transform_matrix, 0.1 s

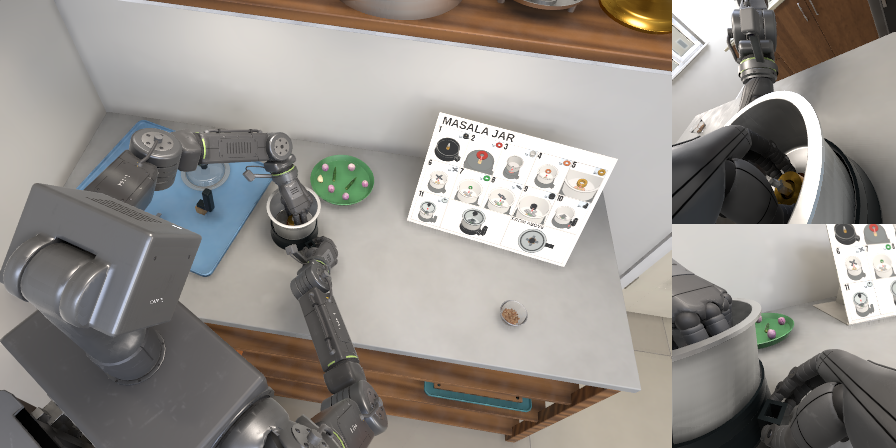R 524 131 24, 18 68 -71, 97 -25 0, 16, tips 13 23 104, 20 52 106, 5 52 105, -8 36 47, -18 35 43. L 542 206 53, 0 -1 -100, 26 97 -1, 25, tips 13 -20 104, 20 -58 106, 5 -58 105, -9 -36 47, -18 -35 43. Base. Camera 43 -269 1082, 45 31 -83, 62 -78 5
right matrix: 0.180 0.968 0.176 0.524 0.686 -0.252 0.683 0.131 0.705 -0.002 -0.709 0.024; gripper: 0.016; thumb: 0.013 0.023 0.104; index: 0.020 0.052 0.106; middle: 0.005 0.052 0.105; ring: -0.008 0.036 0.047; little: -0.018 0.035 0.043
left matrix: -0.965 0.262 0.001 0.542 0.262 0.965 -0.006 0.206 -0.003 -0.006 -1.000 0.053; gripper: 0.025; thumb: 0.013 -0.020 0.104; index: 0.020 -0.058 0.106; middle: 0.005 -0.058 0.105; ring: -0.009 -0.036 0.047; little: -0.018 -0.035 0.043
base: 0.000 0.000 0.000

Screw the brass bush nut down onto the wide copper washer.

right matrix: 0.181 0.968 0.176 0.525 0.686 -0.252 0.683 0.131 0.705 -0.003 -0.709 0.024; gripper: 0.001; thumb: 0.016 0.041 0.099; index: 0.019 0.043 0.102; middle: 0.005 0.043 0.102; ring: -0.008 0.037 0.047
left matrix: -0.979 0.203 0.000 0.542 0.203 0.979 -0.007 0.206 -0.002 -0.007 -1.000 0.053; gripper: 0.010; thumb: 0.013 -0.024 0.103; index: 0.020 -0.055 0.105; middle: 0.005 -0.056 0.104; ring: -0.009 -0.036 0.046
